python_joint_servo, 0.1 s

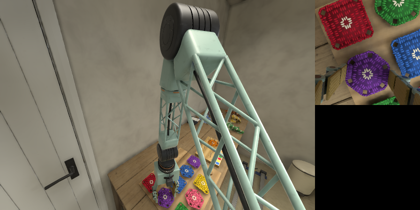R joints -20 33 142 2 5 4, 482 164 49, 0 0 -100, 25 -97 0, 97. Torso joints 125. Base. Camera 74 210 775, 94 0 -34, 0 -100 0
arm.servo_j([-0.346, 0.581, 2.471, 0.028, 0.091, 0.066])
arm.gripper.move(0.097)
torso.move(0.125)
base.move(0.000, 0.000, 0.000)

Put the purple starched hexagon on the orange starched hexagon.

arm.servo_j([-0.322, 0.518, 2.448, 0.015, 0.178, 0.055])
arm.gripper.move(0.092)
